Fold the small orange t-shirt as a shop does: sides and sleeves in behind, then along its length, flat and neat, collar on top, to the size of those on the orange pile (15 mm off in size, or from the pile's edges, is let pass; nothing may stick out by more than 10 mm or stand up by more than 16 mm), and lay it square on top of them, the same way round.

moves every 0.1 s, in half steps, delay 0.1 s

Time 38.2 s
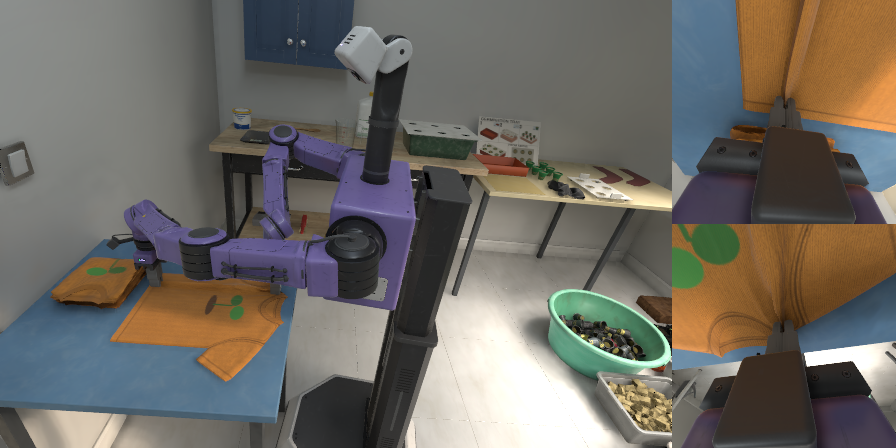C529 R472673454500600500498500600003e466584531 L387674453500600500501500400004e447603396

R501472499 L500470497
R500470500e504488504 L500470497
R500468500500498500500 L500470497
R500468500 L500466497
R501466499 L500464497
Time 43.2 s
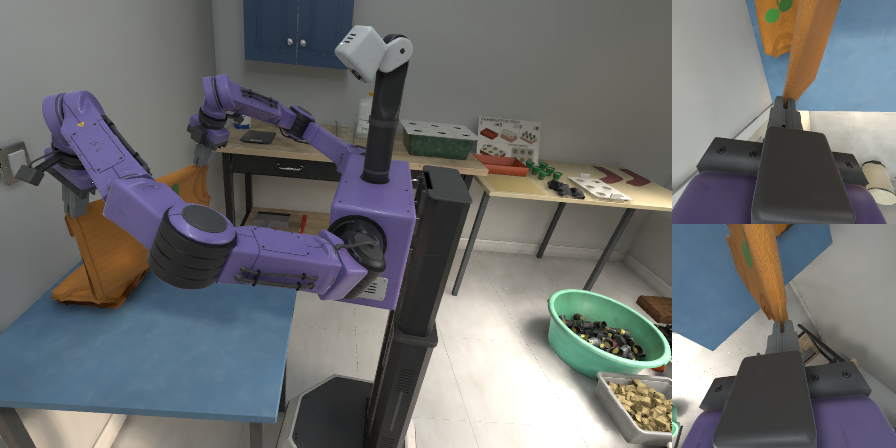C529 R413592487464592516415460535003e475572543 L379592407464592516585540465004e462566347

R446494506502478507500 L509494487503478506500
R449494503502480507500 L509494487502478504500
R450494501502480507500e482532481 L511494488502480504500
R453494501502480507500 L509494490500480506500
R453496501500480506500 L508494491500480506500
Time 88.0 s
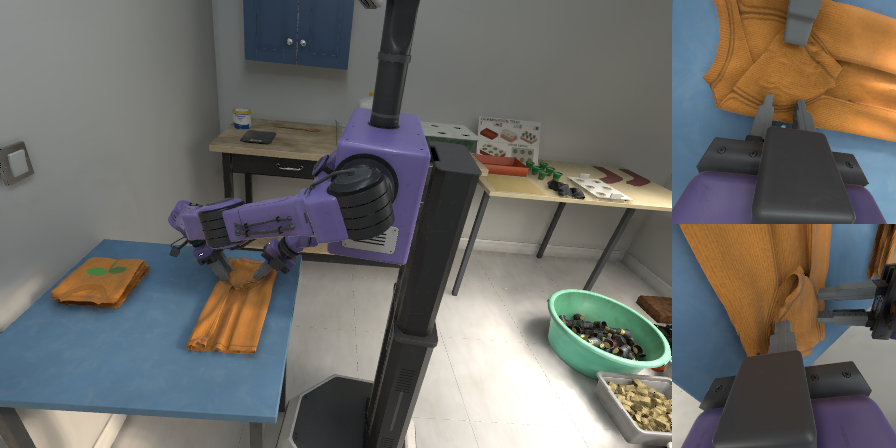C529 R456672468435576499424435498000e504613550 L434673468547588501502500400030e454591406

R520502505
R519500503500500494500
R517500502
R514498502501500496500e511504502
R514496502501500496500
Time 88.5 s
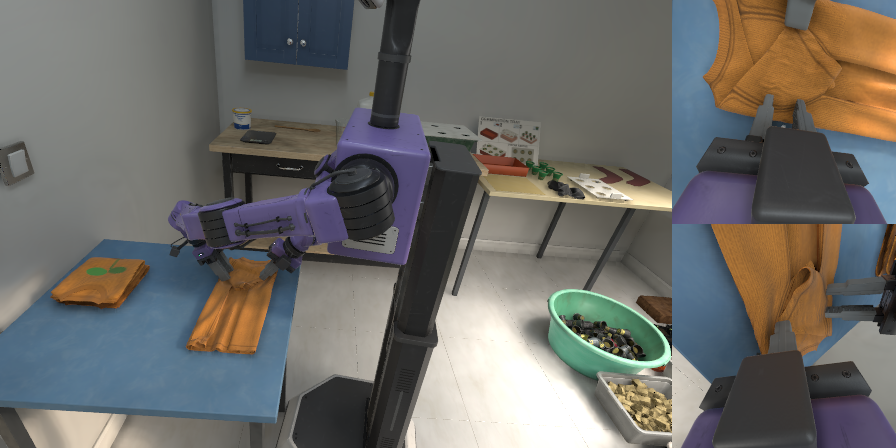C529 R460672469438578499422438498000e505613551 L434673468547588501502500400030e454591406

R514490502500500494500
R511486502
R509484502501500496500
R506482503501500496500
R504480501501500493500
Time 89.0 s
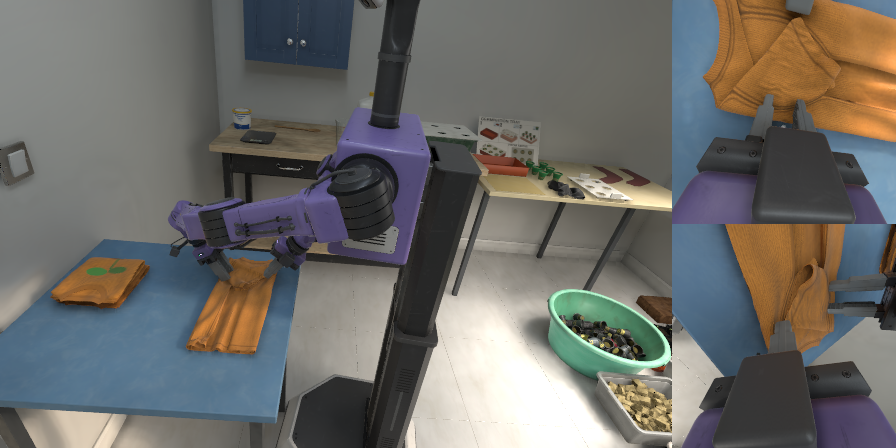C529 R463670469440580499420440498000e507613552 L434673468547588501502500400030e454591406

R501478501500500492500
R501478501500500492500
R501478501500500492500
R501480501500500492500
R500480500501500490500
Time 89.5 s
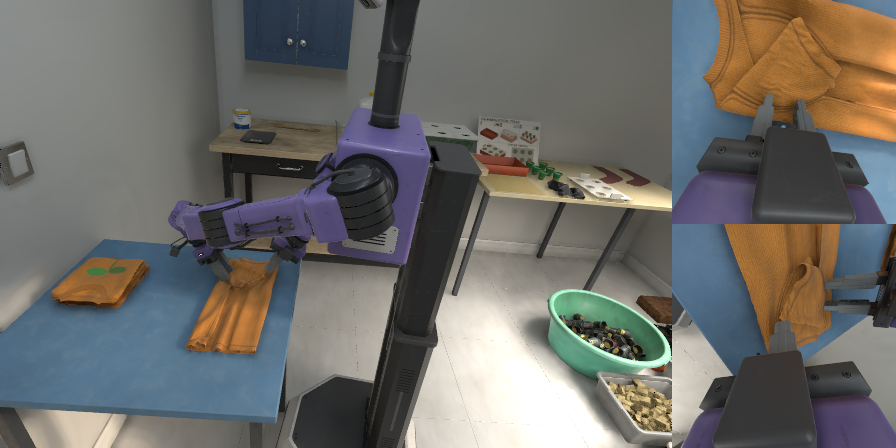C529 R464665470445584499416445498000e506611553 L434673468547588501502500400030e454591406

R499482501
R499484501501500493500
hold
hold
hold
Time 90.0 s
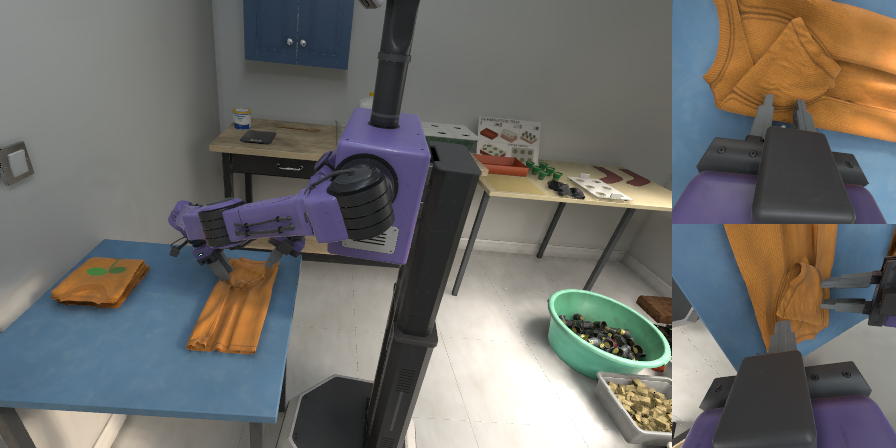C529 R464662470450586499414450498000e505610553 L434673468547588501502500400030e454591406

hold
R497498500499504499530e506506497 L499500499500500503500
R497496500498506496500 L497496500
R497496500495510493500 L496490499499500504500
R494494500495512493500 L493486499500500506500
R496492499494514492500 L491482498500502506500
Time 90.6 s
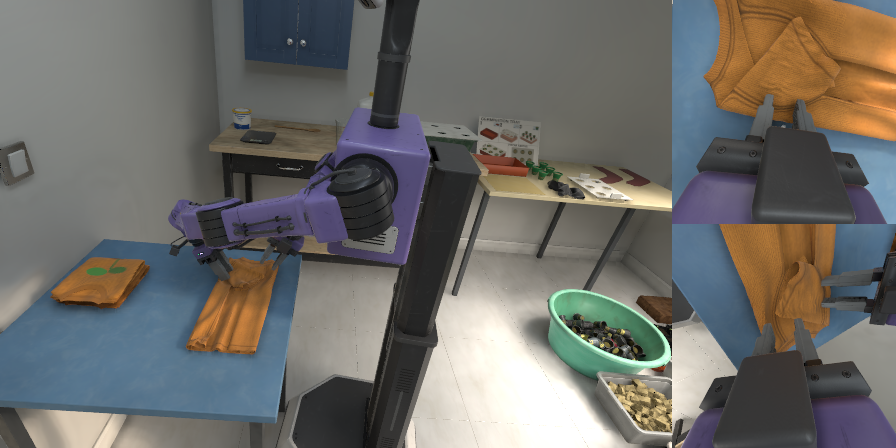C529 R464661470451587500413451501030e505611553 L434672468546589501502500400030e454590405

R496490499494514492500 L491478498500502506500
R499490499492516490500 L493476496499500507500
R499490499491516489500 L494474495500500508500
R499490499491518489500 L493474493500500508500
R498488496491520489500e500508492 L494474492500502508500
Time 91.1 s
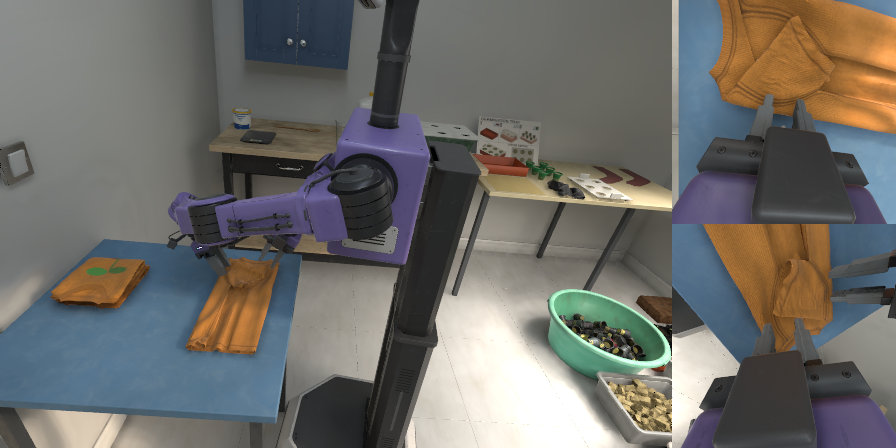C529 R463659470458591500410459515030e504611552 L432667467541591501502500400030e450585400

R500486494491524489500e499514486 L495472490499500510500
R501484490491528489500e499516480 L496472486499500510500
R502482483490532491500e494520473 L499468477499500510500
R503480476490536491500e491522465 L498466469499500510500
R504478466488538492500e488526454 L501464460500500508500
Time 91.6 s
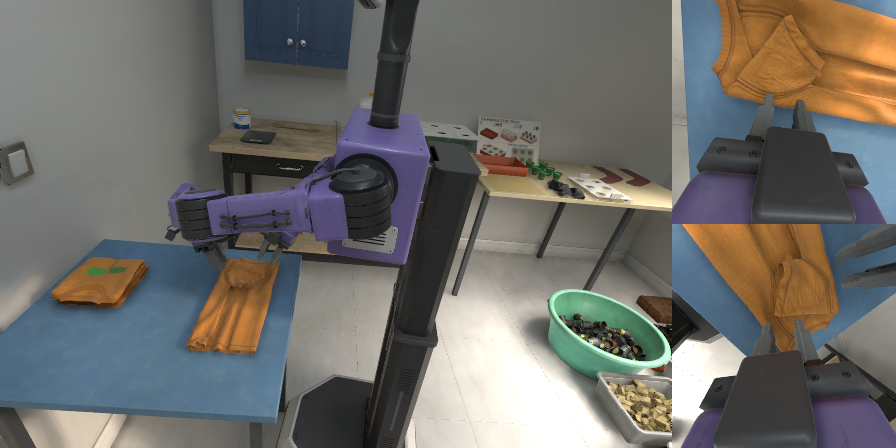C529 R463656468465594500413468536030e503615547 L431661464534594500501500400030e447579392

R504478457488538492500e485528446 L500464452499500510500
R505478450488538492500e483530436 L503466443499500510500
R506476443490540491500e481528429 L503466438499500510500
R505476437490540491500e479524425 L502468432499500510500e505474423
R505478435487540491500e478518423 L502470429499500510500
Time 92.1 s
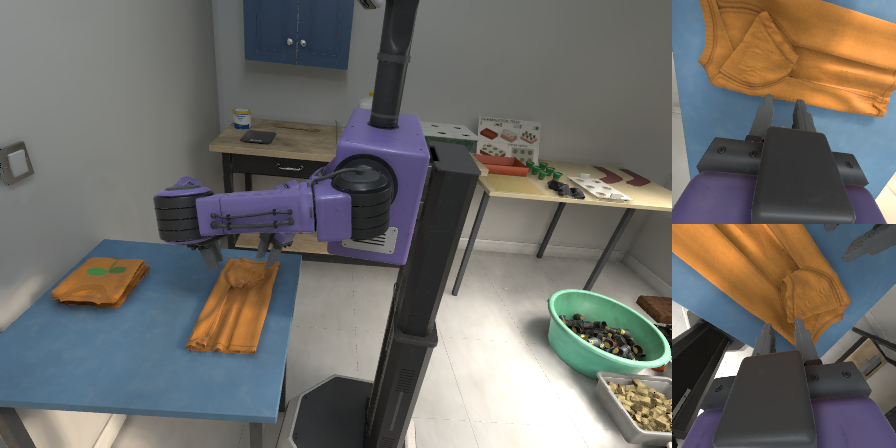C529 R464651459471596501424476561030e500620537 L431654454526596500501500400030e446573380

R507482433487540491500e467506432 L502474429499500510500
R507484433487540491500e456490441 L502478432499500510500
R505486435490538491500e446476449 L503482438498500509500
R504488439491536492500e445468453 L504488439499500507500
R505490440493532493500e447464455 L503490440
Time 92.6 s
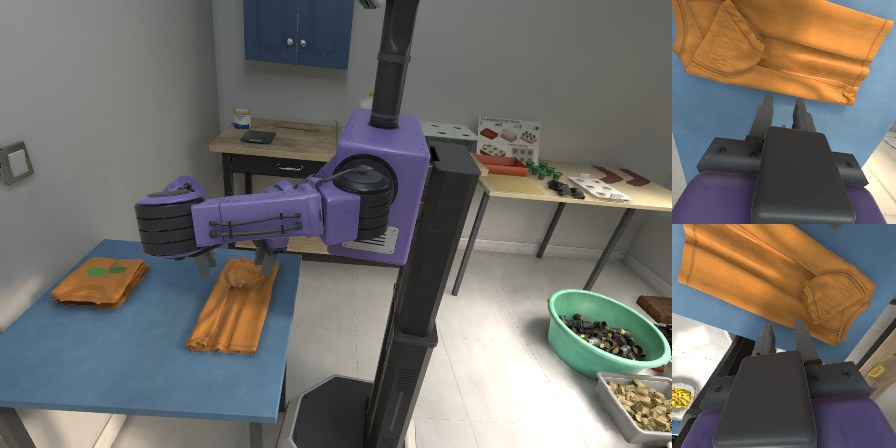C529 R464647443479598500447488584030e489619520 L431648437518598500502500400030e449568361

R505492440493528496500e450464454 L504492442
R504494439494526497500e462472450 L504492445499502501500
R504494439494526497500e477484444 L504494445
R505494440496526496500e489490441 L503494446499500501500
R505494440496524496500e493494442 L504496447
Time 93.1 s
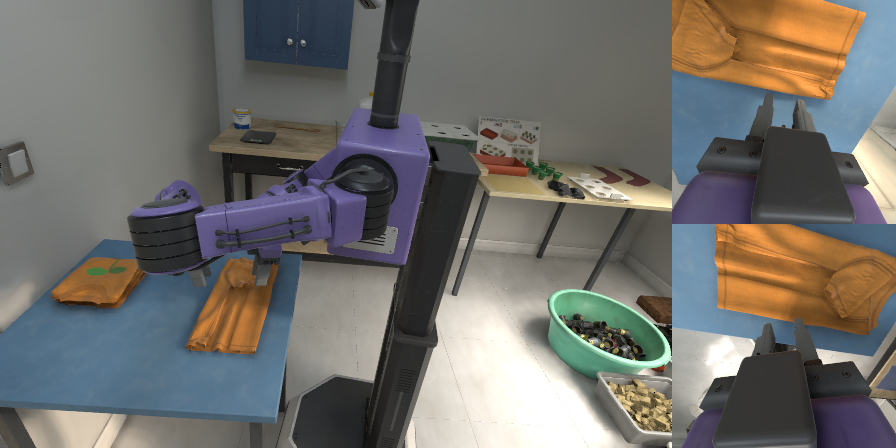C529 R465646430482598500466493594030e481613509 L431646425516599500501500400030e454566350

R507494442496522496500e496494442 L505496450
R506496443494520497500e499494445 L505496450
R504496445494520497500e502492448 L505496453500500503500
R504498447496520499500e502492450 L505498456
R505498450496518499500e503492452 L505498459
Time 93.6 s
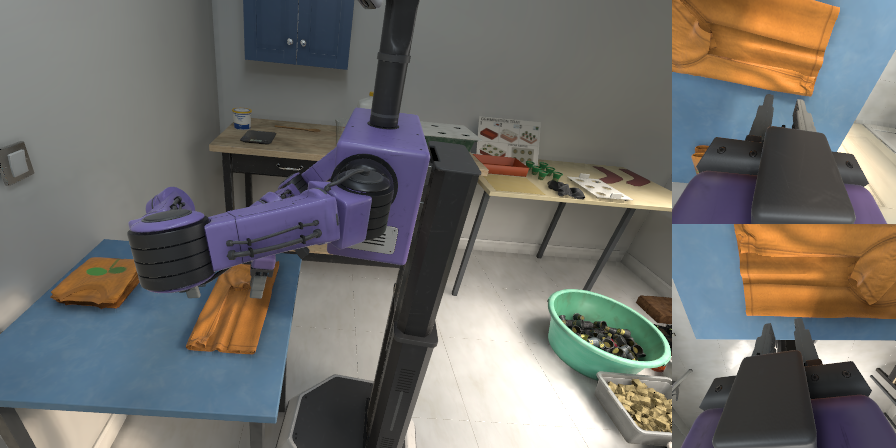C529 R466645417484599500483497598030e480612496 L432645414514599500501500400030e459565341

R505498453497516497500e503492455 L502500462
R504498457497516497500e495482463 L502498464
R502498462497514497500e487474469 L501500469
R503498467496512499500 L503500473
R504498471497510500500 L503500479
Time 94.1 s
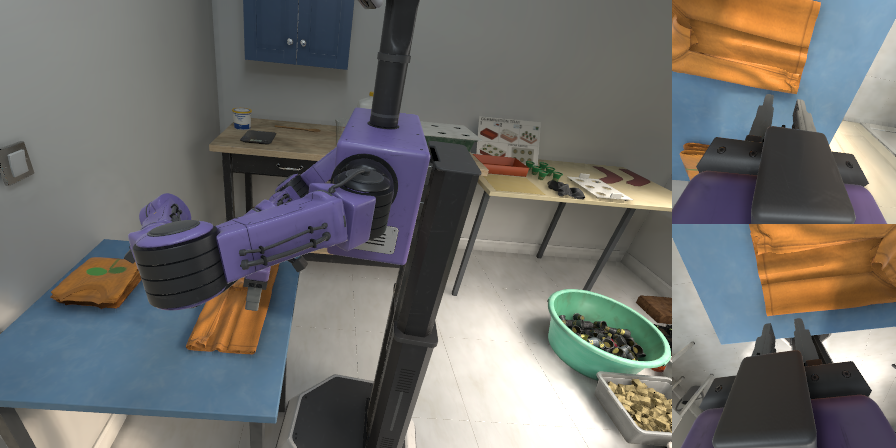C529 R466644407486599500495499600030e479608488 L432645406514599500501500400030e464565335

R503500481 L502500486
hold
R499500499499500499500
hold
hold
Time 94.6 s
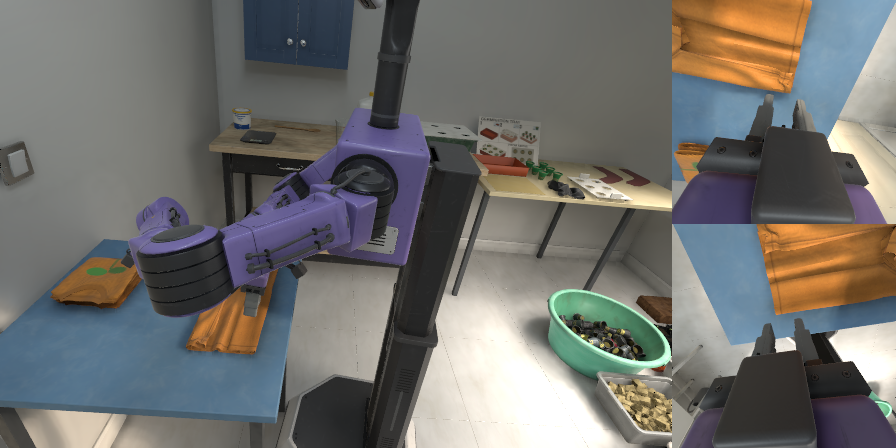C529 R466644404486599500499500600030e479607486 L432645403514599500501500400030e465565334

hold
R503510500e500510500 L500508500e500508500
R503526500e500526500 L500524500e501526499
R500544500e500544500 L500544500e500544500
R499558501e501554501 L500560500e500554500
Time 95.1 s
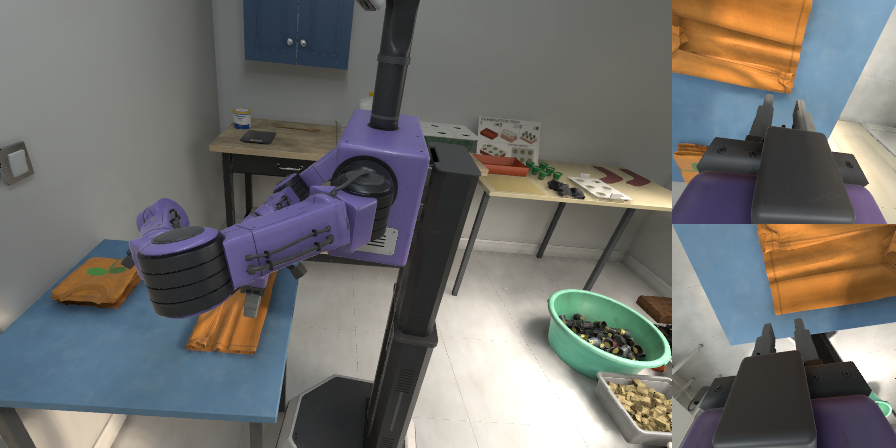C529 R467647404487599499499500600030e479611486 L432648403514599500501500400030e465569334

R497562500e501556501 L500564500e499556501
R500560500e501554501 L500560500e500556500
R500554500e500552500 L501552501e500552500
R501540501e499548499 L501540501e503548497
R500522500e499532499
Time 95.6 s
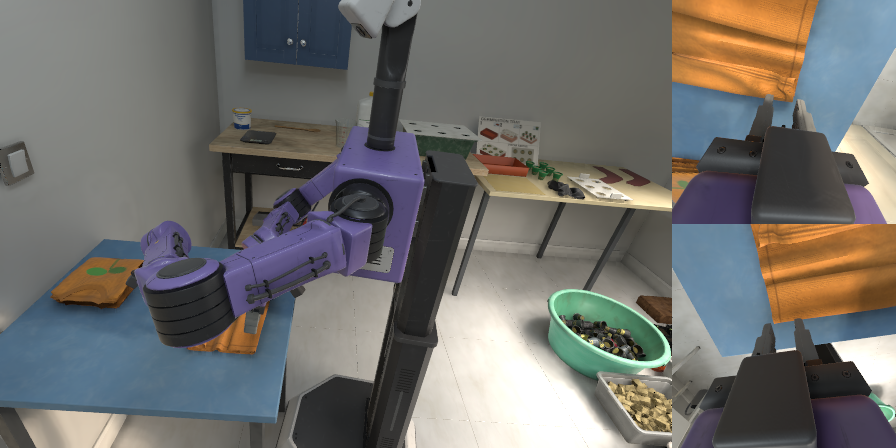C529 R466660404487599499499500600030e479622486 L432661403514599500501500400030e465581334

hold
R500500500
hold
hold
hold
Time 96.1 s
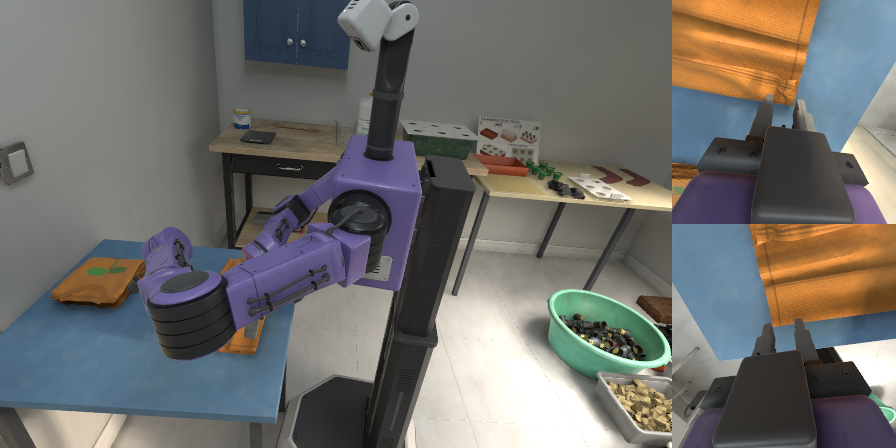C529 R466662404487599499499500600030e479624486 L432662403514599500501500400030e465582334

R500506500 L500506500500500503500
R500510500501500499500 L500510500
R500516500 L503514500499500504500
R499518499501500496500 L501516499499500504500
R499522499 L501520501500500506500
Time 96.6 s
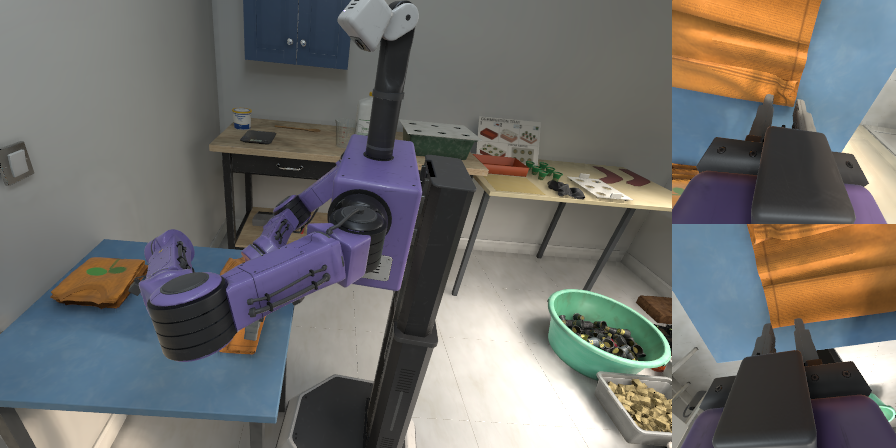C529 R466664404488599500499500600030e479625486 L432664403512599500501500400030e465583334

R499524499500500494500 L500522500500500506500
R499524499500500494500 L503524500500500506500
R497524500501500493500 L503524500500500506500
R497522500500500494500e496496502 L503522500500500506500
R497522500500500494500e493494502 L501520499500500506500
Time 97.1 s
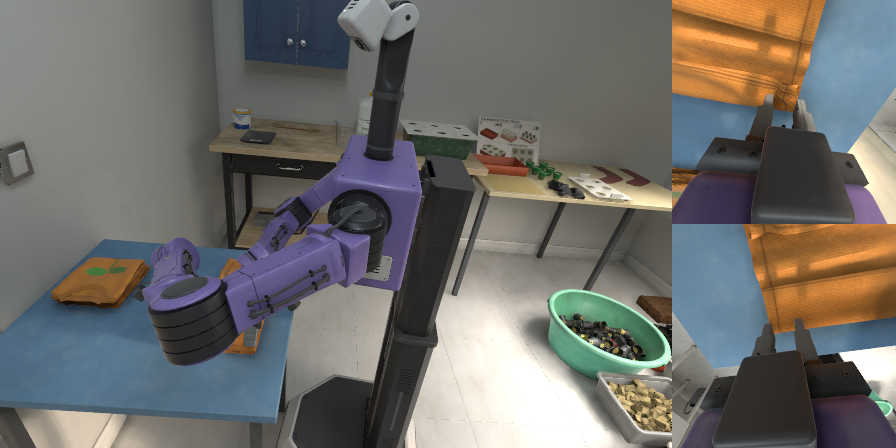C529 R466669403492600500499500600030e480625486 L433669403508600500501500400030e465584334

R497518500 L501516499500500506500
R499514501500500497500 L500514500
R500508500 L500508500500500503500
hold
hold
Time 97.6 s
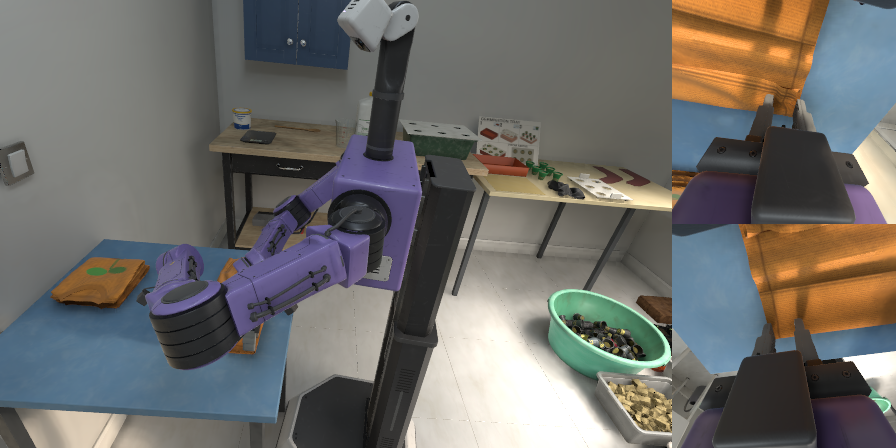C529 R465672403494600500499500600030e480625486 L433672403505600500501500400030e466586333

hold
R500500500
R500502500 L501502501
R500506500 L501504501
R500508500 L500506500
R499508501 L500506500
R499508501 L500508500
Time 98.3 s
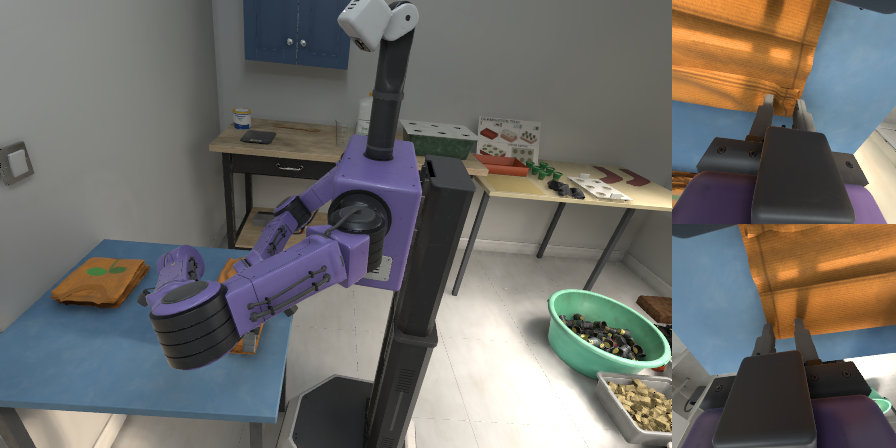C529 R465673403494600500499500600030e480625486 L433673403505600500501500400030e466586334

R499510501 L500508500
R500510500 L500508500
R500508500 L500508500
R500508500
L500506500
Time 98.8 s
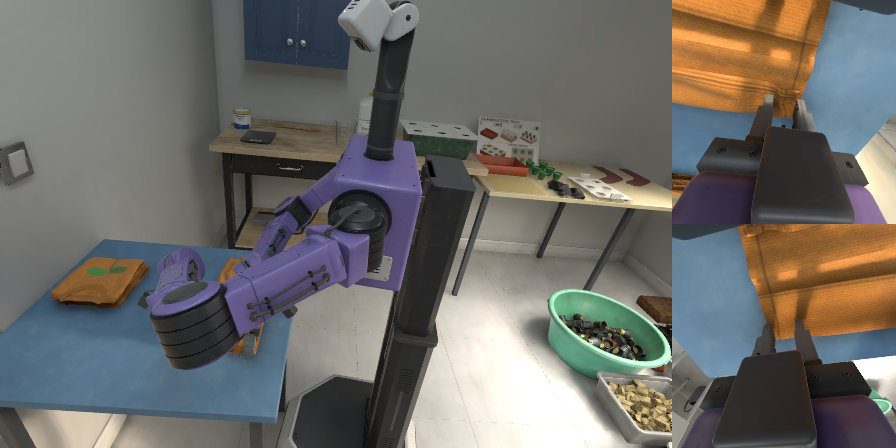C529 R465674403494600500498500600030e480625486 L433674403505600500501500400030e465587334

hold
R499506501
L501506499
hold
R499506501501500499500
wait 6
R500508500500500500497 L500506500499500499497
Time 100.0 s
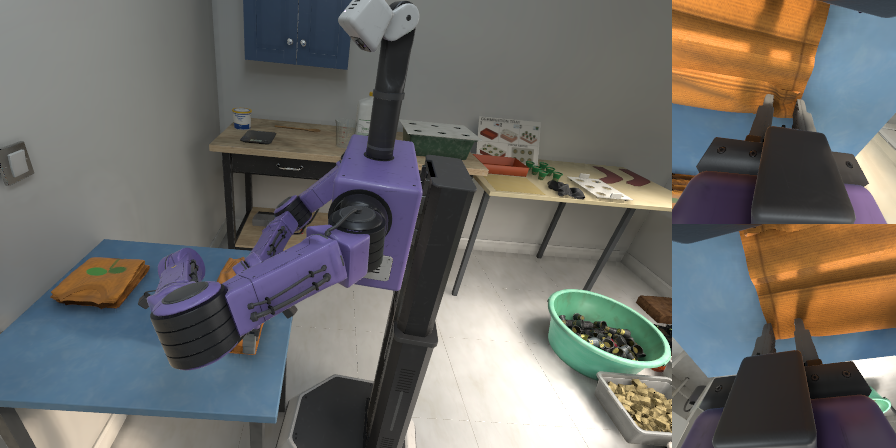C529 R465674403495600500498500600030e480625486 L433674403504600500501500400030e465587334

hold
R499506501500500500497 L500506500500500500497
R499506501
R499506501500500500497 L501506499500500500497
hold
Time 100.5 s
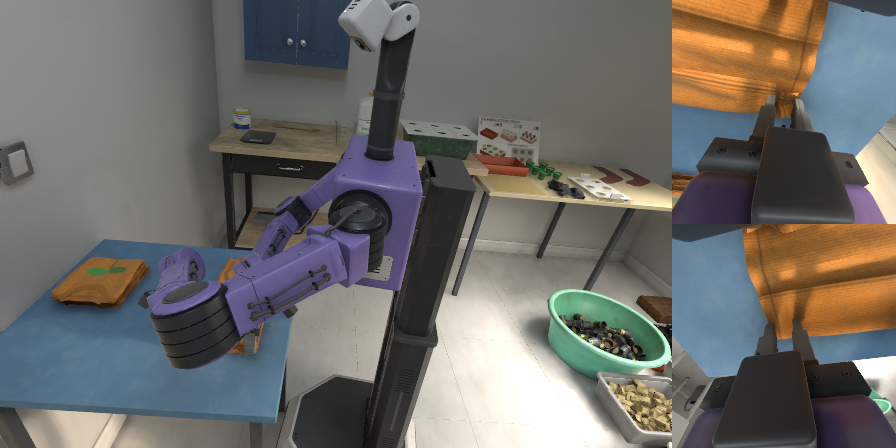C529 R465674403494600500498500600022e480625486 L433674403504600500501500400023e465587334

R499506501501500499497 L501506499499500499497
hold
R497508500501500501497 L501508499500500497497
hold
R499506501500500500497 L500506500500500500497
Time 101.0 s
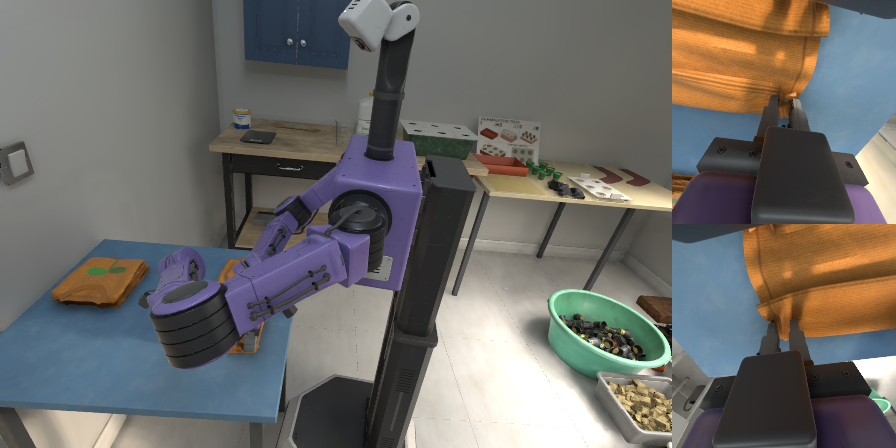C529 R465674403494600500498500600017e480625486 L433674403505600500501500400019e465587334

L500506500500500500500
R499506501501502499497 L500506500500500500497
hold
R499506499500500500497 L501508499500500500497
R499508499500500500500
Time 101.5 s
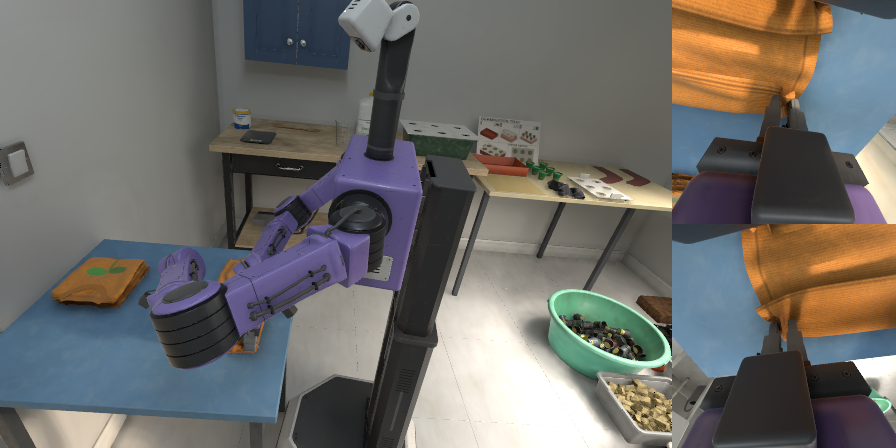C529 R465674403495600500499500600010e480625486 L433674403504600500501500400012e465587334

R499508501500500500497 L500506497500500497497
R499506501
R499506501500500500497 L499506499499500499497
L500508500
L501508499500500500500
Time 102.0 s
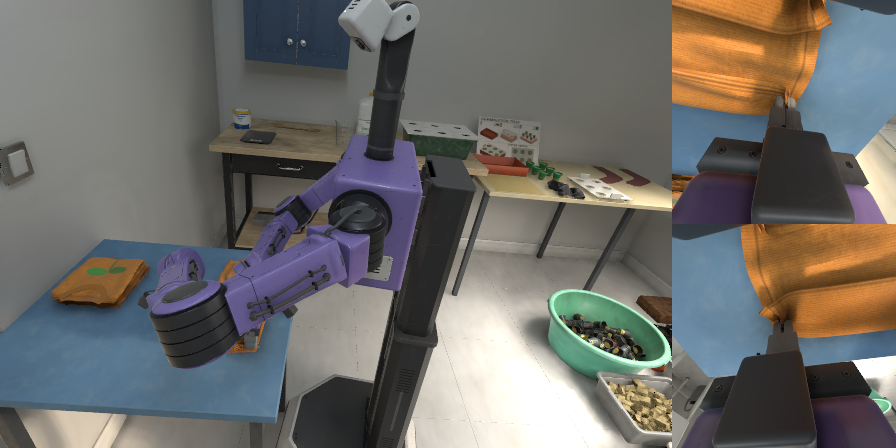C529 R465674403495600500498500600002e479625486 L433674403504600500501500400004e465587334

L501506499
R497508500
R497508500501500499507
hold
R499506501 L500508500
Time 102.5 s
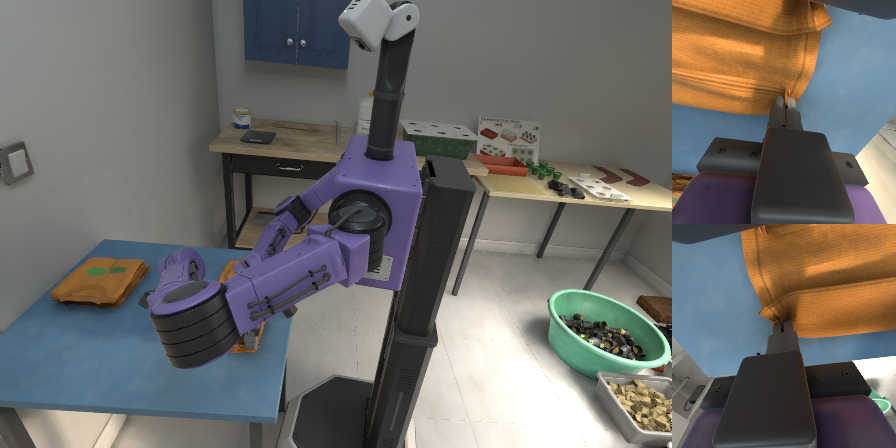C529 R465675403495600500498500600002e479625486 L433674403504600500501500400004e465587334

hold
hold
hold
L501506499
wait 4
R497508500501500501490
hold
hold
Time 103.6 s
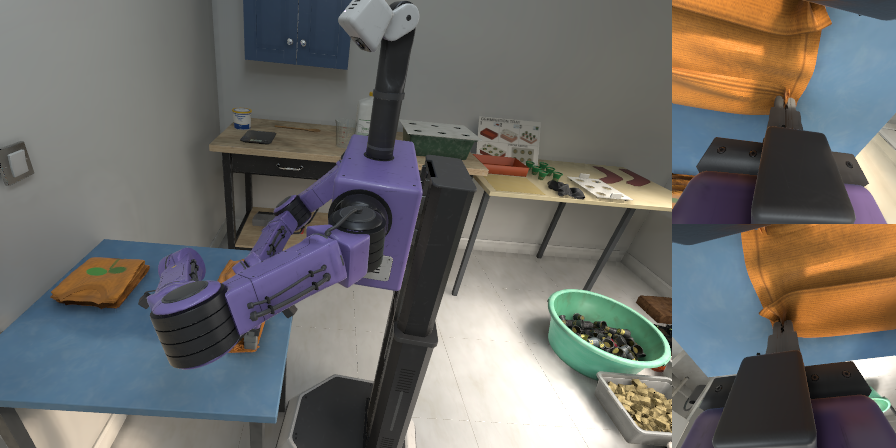C529 R465675403495600500498500600002e479625486 L433674403504600500501500400004e465587334

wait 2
R499502501 L500502500
R500496503 L500496500
R500488503499502501500 L499488501500500497500
R500480506 L497480503
R502474507 L497474506
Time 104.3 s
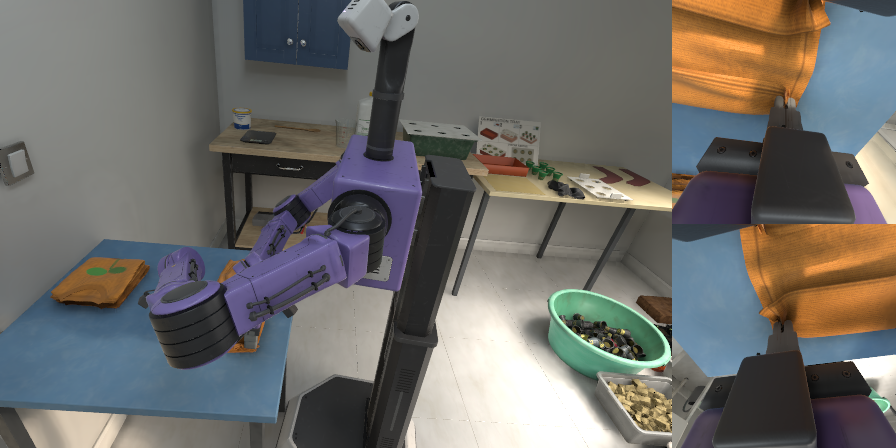C529 R465674404494600500498500600002e479624487 L433674403505600500501500400004e465586334

R502470510e493494507 L499470510500500497500
R502466510e493494507 L498466511
R502464513500500503500e491492510 L498464514
R501460517e485486513 L498460517499500499500
R501456520499500501500e483484519 L498456520497500497500
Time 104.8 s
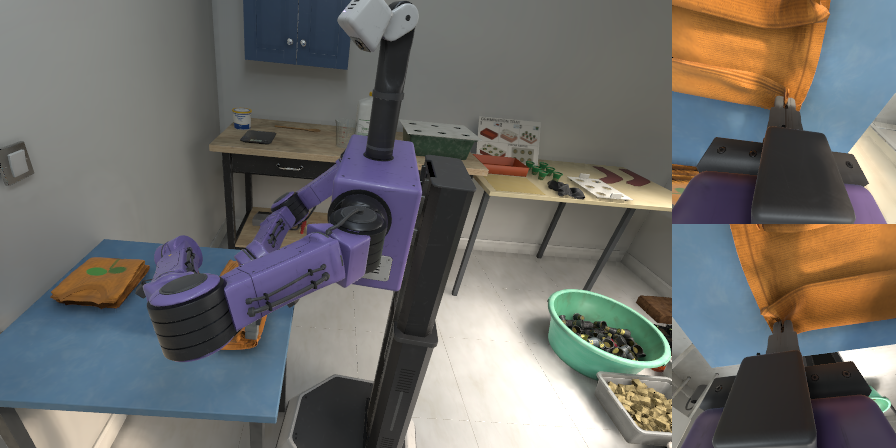C529 R466667406494600500499500600002e477623489 L432667405507600500501500400004e465583334

R500452527497500500500e482484526 L500452524
R500448530496500502500e482484532 L500448530496500496500
R500448535494500500500e481484539 L499448537494500497500
R501448538493500502500e481484545 L499448540491500498500
R501456544492500500500e484486550 L499454543491500498500
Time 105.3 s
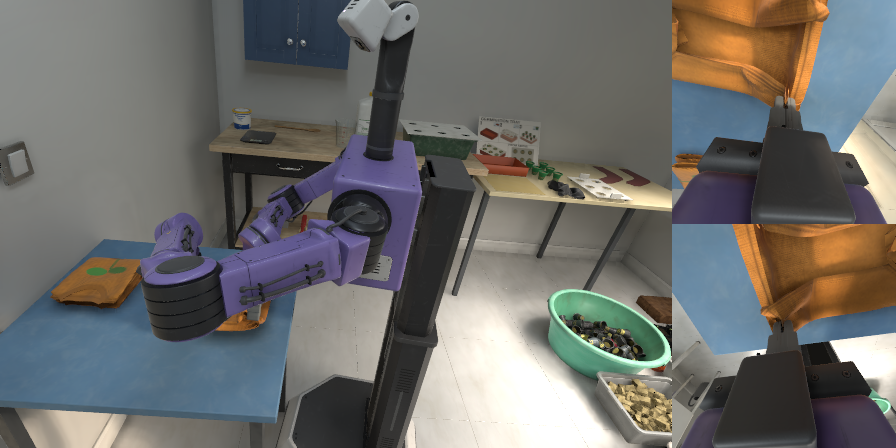C529 R466655412492600496499503600002e472619497 L432655411508600497501497400004e460577340

R499460545492500500500e488490552 L499460545491500498500
R498468547493500499500e493494553 L499468545491500498500
R501472547493500499500e496498553 L501472547493500499500
R500476548493502502500e499500555 L500474548493498499500
R500478548493502502500e501502555 L500476548491500498500
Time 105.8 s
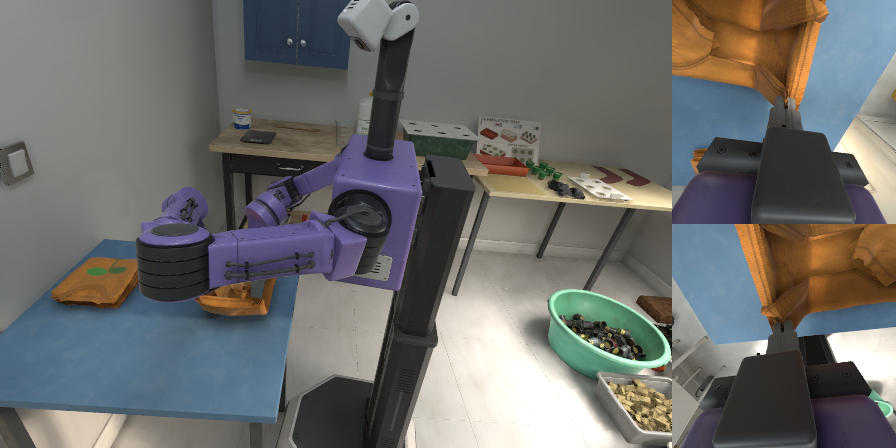C529 R466648421491599491499509600002e471617506 L432648420510599491501491400004e455573348

R500480548492500500500e506502556 L500478548491500498500
R500482548492500500500e510506555 L501482550491500498500
R501486547492500500500e514508556 L501486547493500499500
R501488544493500499500e515510552 L501490544492500500500
R501492541493500499500e517508547 L501492541493500499500
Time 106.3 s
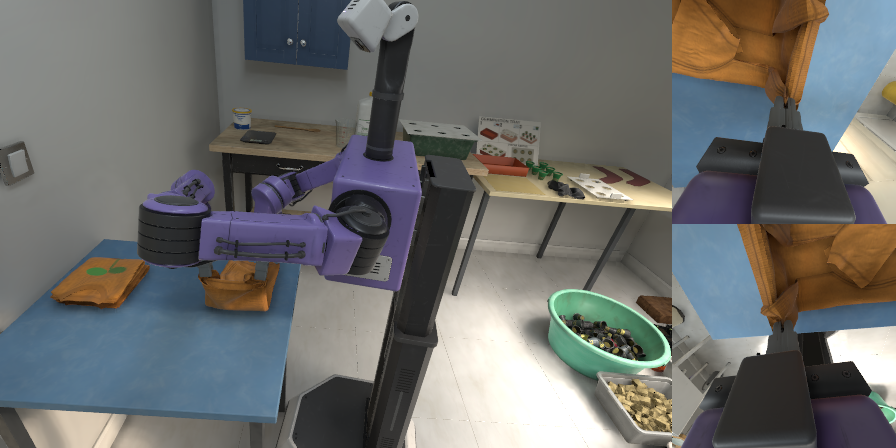C529 R467643433490598484499516599002e474619521 L433643432511598484501484401004e449568363

R501494538494500500500e518510543 L501494538493500499500
R500496533494500500500 L500496533494500500500
R500498527 L500498527
R501498517497500500500 L499498516497500500500
hold
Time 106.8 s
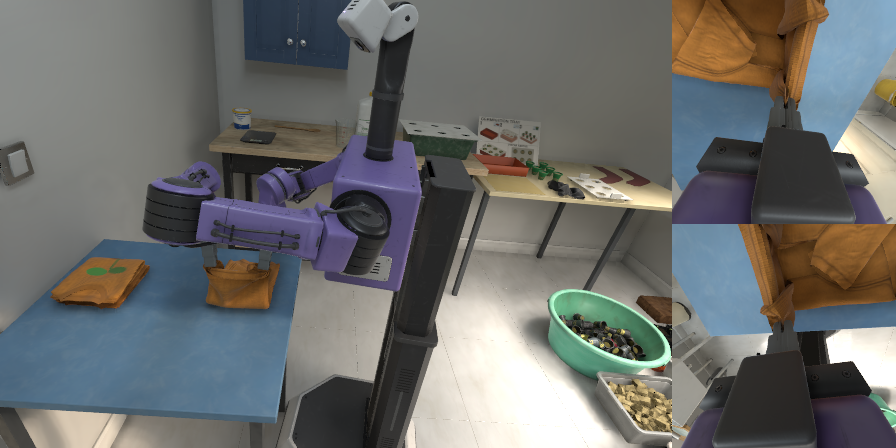C529 R467642440490597479499521598002e477620529 L433642439511597480502479402004e447567372

hold
L500500500
hold
hold
hold
hold
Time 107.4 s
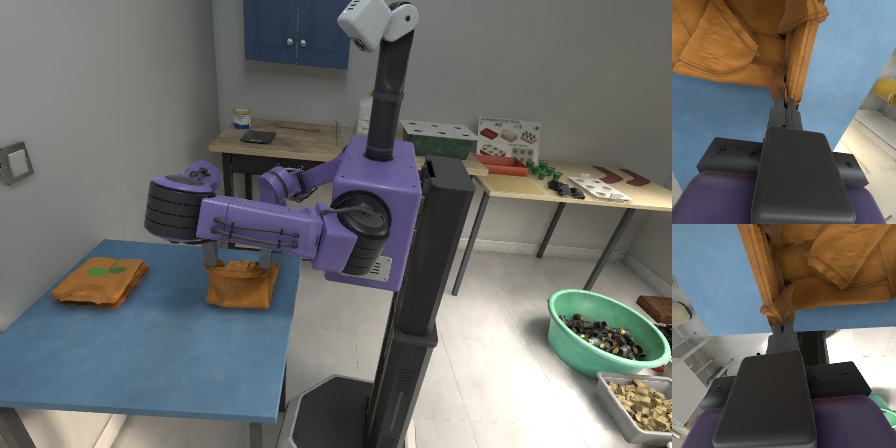C529 R467642441490597479499521598002e477621529 L433642440511597479501479402004e447566373

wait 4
R500500497 L501500499 B500500498
L500500497 B500500496
R500500497 L501500496500498500500 B500500494
R500500497500498500500 L500500494 B500500493
R500500494 L501500493500498500500 B500500491
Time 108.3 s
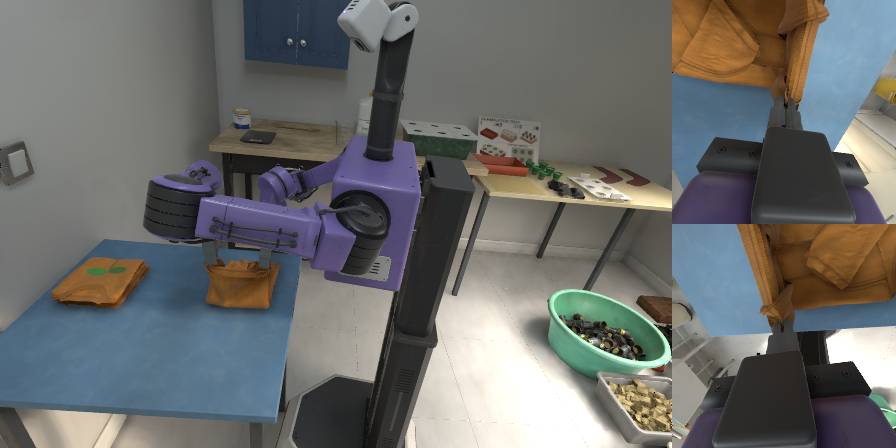C529 R467642441490597479500521598002e478621530 L433642441511597479501479402004e447566373

R501500493500496500500 L499500489500496500500 B500500489
R501500490500496500500 L501500484 B500500488
R501500487500496500500 L500500482500496500500 B500500487
R501500484500494500500 L502500480500494500500 B500500485
R501500484499494501500e501508484 L502498477500494500500 B500500483
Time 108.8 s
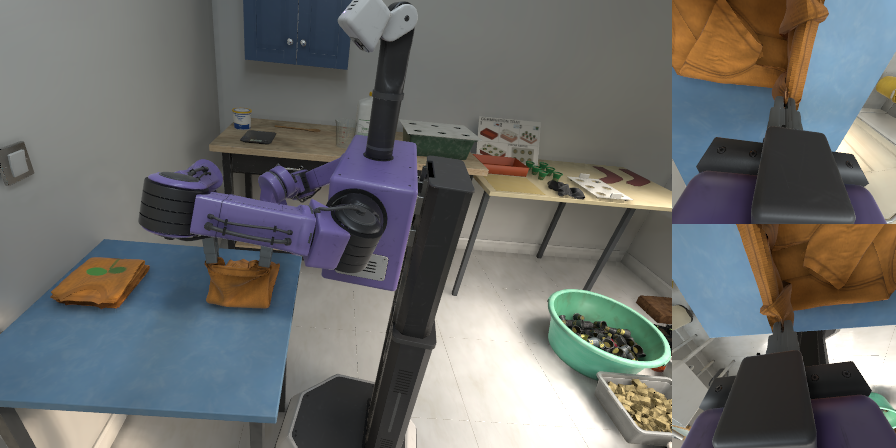C529 R467642442490597480502520598002e481620531 L433642442511597479499479402004e444566375

R502500483499494501500e500508482 L502498474500492500500 B500500482
R502500480499494501500e499506480 L501500472500494500500e504504471 B500500481
R502500477500492500500e495502479 L501500469500492500500e506504470 B500500480
R500500476499490499500e493502478 L501500466499492499500e505504467 B500500479
R500500476499490499500e493504478 L502500464499490499500 B500500478
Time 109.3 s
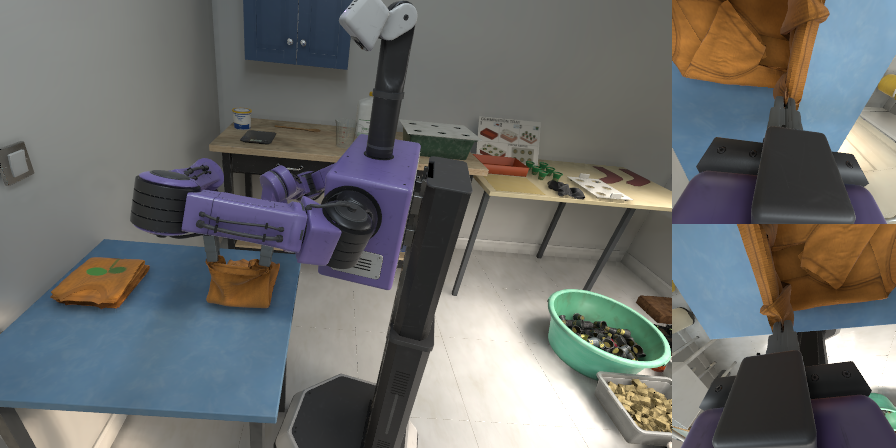C529 R467642443489597480503521598002e487621531 L433642444510597479498479402004e440566375

R502498474500490500500e493502475 L502500462500490500500 B500500477
R502498474500490500500e492502474 L502500462500490500500 B500500476
R501498472500490500500e492502474 L502500459500490500500 B500500475
R503500470500490500500e492504474 L504500457500488500500 B500500475
R501500469500488500500 L502498456500488500500 B500500475
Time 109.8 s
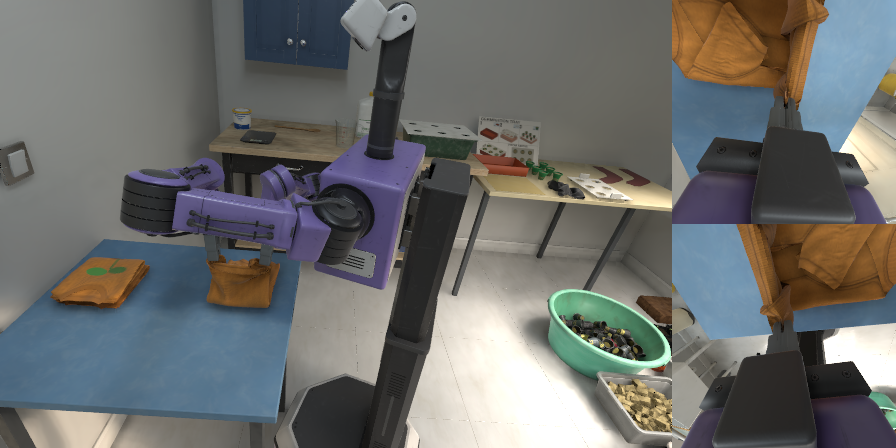C529 R467642444489597480504521598002e492622530 L433642445510597479497479402004e436566376

R501500469500488500500 L501500455499488499500 B500500475
R503500467499488501500 L501500455499488499500 B500500475
R503500467499488501500 L501500455497488500500 B500500475
R501500469500488500500e494504471 L502498456499488501500 B500500475
R501500469500488500500 L503500455500488500500 B500500475
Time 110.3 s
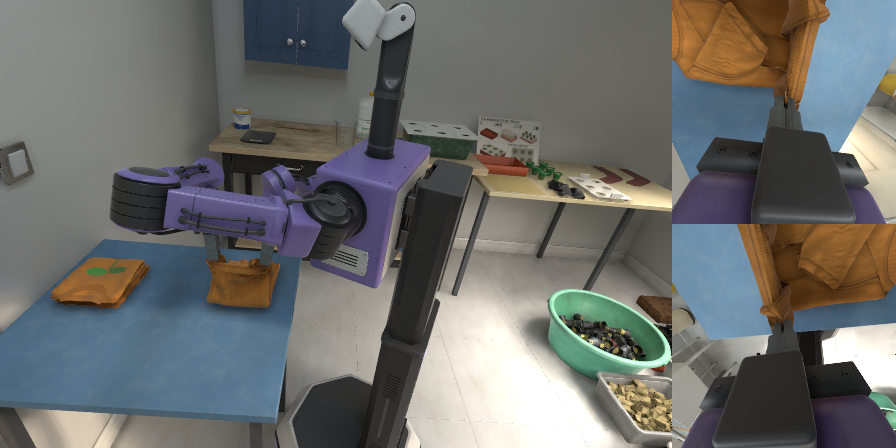C529 R467642444489597480504521598002e497622529 L433642445510597479497479402004e433566376

R501500469500488500500 L503500455500488500500 B500500476
R503500467499488501500 L502500453500490500500 B500500476
R501498469500488500500 L502500456500490500500 B500500477
R503498470499490499500 L502500456499488499500 B500500478
R501498472500490500500e493504472 L502500459499488499500e516512455 B500500479
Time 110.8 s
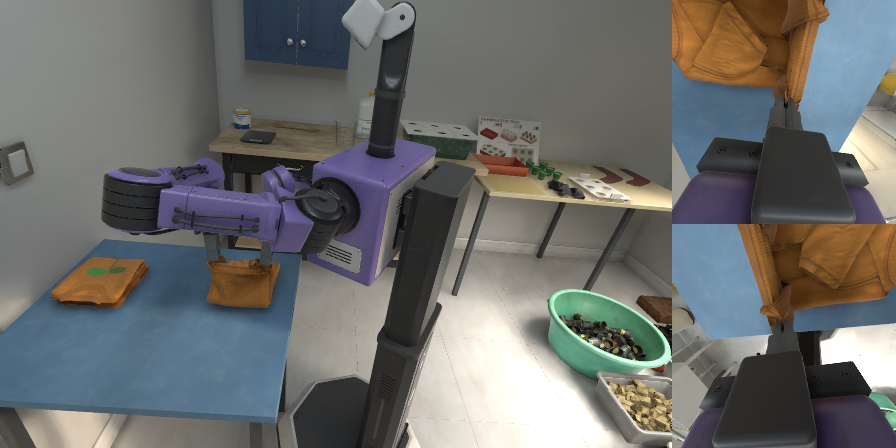C529 R467642444489597480503521598002e503621526 L433642445510597479497479402004e430566375

R501500472500490500500 L502500459500490500500 B500500480
R500500473500490500500 L502500462500490500500 B500500481
R500500473500490500500 L501498463500490500500 B500500482
R500500476499490501500 L502500464497490500500 B500500483
R502500477499492501500 L501500466499492501500 B500500485
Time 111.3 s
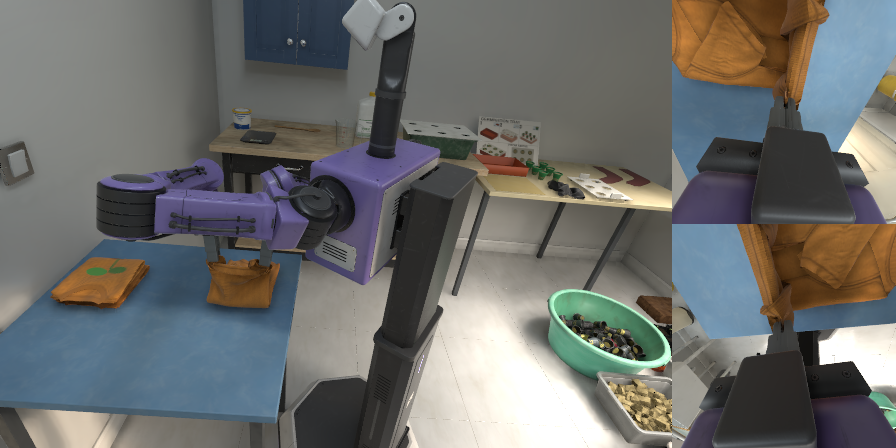C529 R467642443489597480503521598002e506622524 L433642444511597479498479402004e428568374

R502500480500492500500 L501500469500492500500 B500500487
R502498480500492500500 L501500472500492500500 B500500488
R502498480500492500500 L502500474 B500500490
R501500484e499504483 L502500477500494500500 B500500491
R501500487500496500500 L500498482 B500500493
